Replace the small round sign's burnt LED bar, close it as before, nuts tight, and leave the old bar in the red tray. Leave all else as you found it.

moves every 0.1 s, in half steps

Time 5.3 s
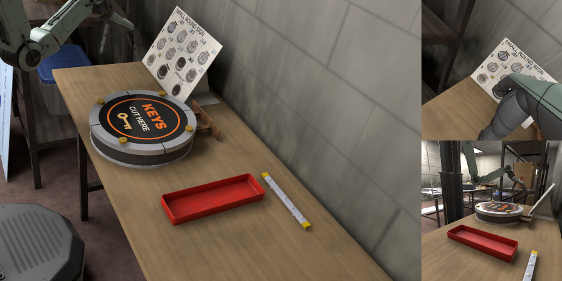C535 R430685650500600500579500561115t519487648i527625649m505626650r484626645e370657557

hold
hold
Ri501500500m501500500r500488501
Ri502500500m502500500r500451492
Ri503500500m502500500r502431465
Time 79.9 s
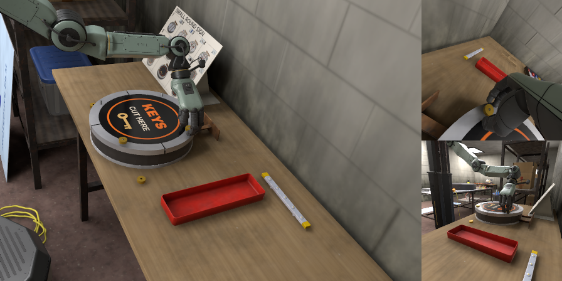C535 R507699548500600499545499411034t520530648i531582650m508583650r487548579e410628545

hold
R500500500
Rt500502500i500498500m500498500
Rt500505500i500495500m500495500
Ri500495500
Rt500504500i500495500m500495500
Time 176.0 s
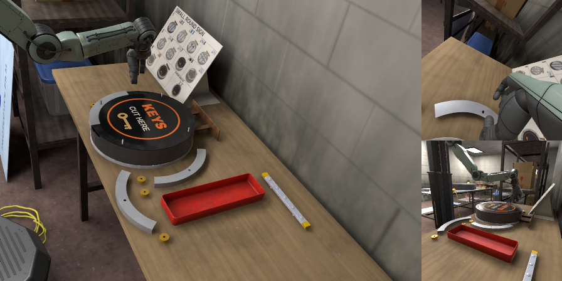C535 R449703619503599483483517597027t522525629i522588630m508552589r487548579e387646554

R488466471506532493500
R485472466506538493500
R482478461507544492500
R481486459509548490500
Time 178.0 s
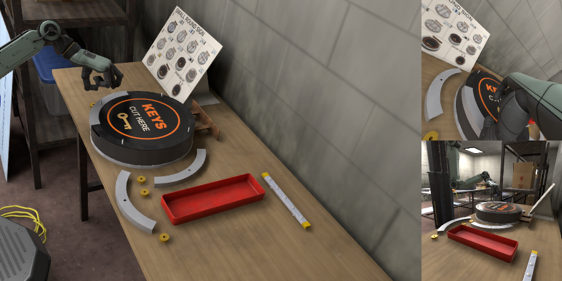C535 R430693576526596494596474496027t522525629i522588630m508552589r487548579e330671516

R483514466507544492500
R489528476506532493500
R494534486502518499500
R495524494
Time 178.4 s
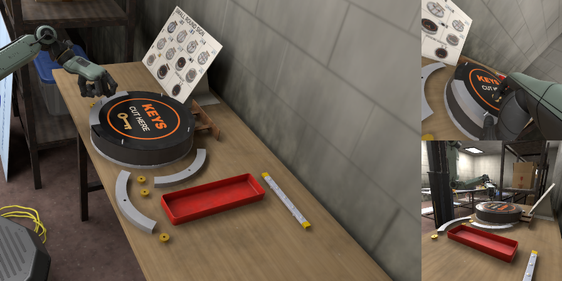C535 R428699571528596492592471475027t522525629i522588630m508552589r487548579e329671514

R498506499498502499500
R500500500
hold
R500504500
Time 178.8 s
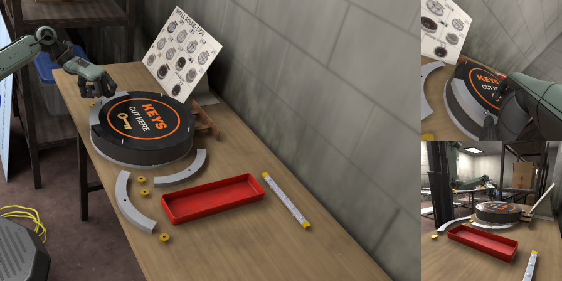C535 R428699571529595491592470475027t522525629i522588630m508552589r487548579e329671514

R500518500
R500532500501498502500
R498536499
R500530500
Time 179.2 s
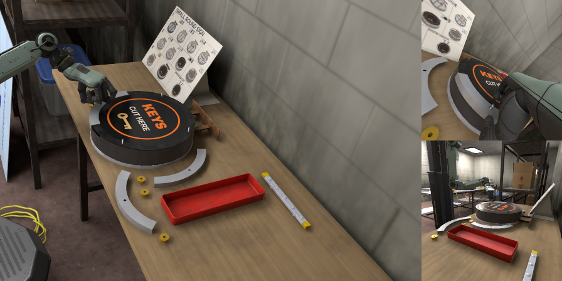C535 R428705571528596492593471476027t522525629i522588630m508552589r487548579e328671513

R500516500
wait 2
Rt500502500i500498500
Rt500505500i500495500
Rt500505500
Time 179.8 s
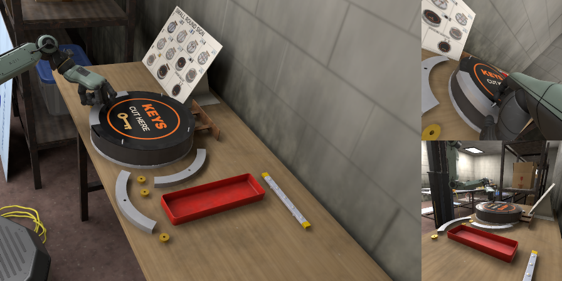C535 R428707571528596492593471476023t522527629i522586630m508552589r487548579e328671513

Rt500504500i501495500
Ri501495500
Rt500502500i501495500
Rt500502500i500495500
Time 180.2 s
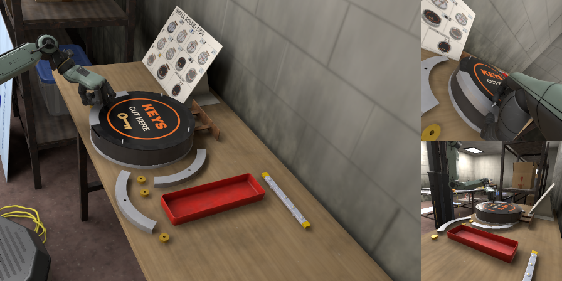C535 R428707571528596492593471476015t522531629i524579630m508552589r487548579e328671513

Rt500503500i500495500
R500502500t500499500i500499500
Rt501503498i501496498m500500499r500500499
Rt501507497i502493497m500500496r500500496
Rt501510496i502491496
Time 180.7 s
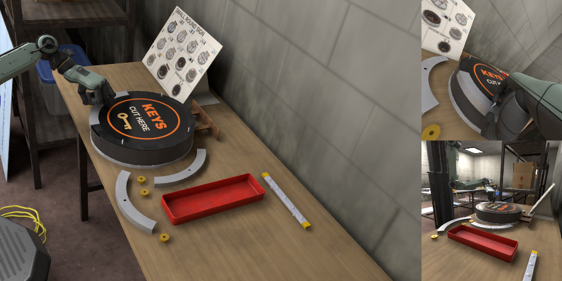C535 R428706571528596492593471476014t523532629i524578630m508552587r487548577e328671513

R500500500i501490496m500500496r500500496
R498496499501500498500t500510496i501488495m500500496r500500497
R498490499501502498500m500500496r500500497
R498480499m500500496r500501497
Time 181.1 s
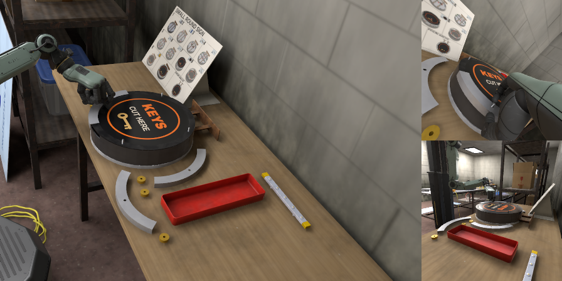C535 R427706571528596492592470475014t522532629i523578631m508552582r487548573e328671513

R500472500
R500472500t501511495m500500496r500501497
R500476500
R500486500m500501497r500501497
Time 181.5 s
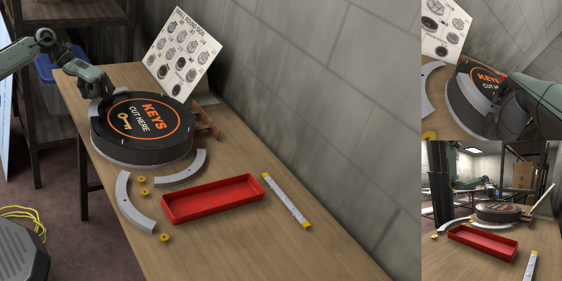C535 R427700571528596492592470475014t522532629i523578631m508553577r487550569e328671513

hold
hold
R500498500m500501499r499501499
R499484502
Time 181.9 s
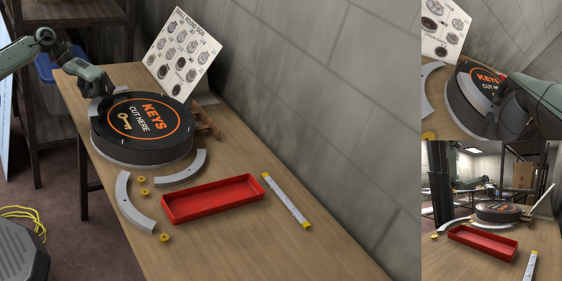C535 R427699571528596492592470475015t522532629i523578631m508554576r486551567e328671514

R502468507498498499500
R508458529500492500500
R514458557499484502500
R520476579499478502500
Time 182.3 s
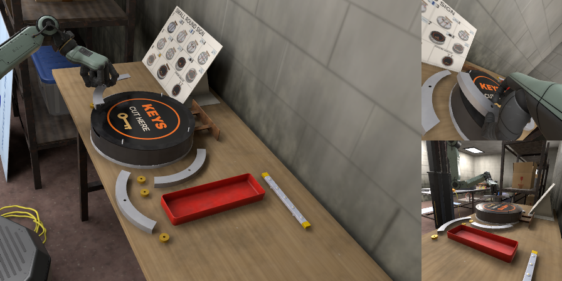C535 R430690580529596494594471483015t523532629i523578631m508554575r486551567e332671518

R522500592501474502500
R521510596501472502500
R521510596502472501500
R523510597504472501500
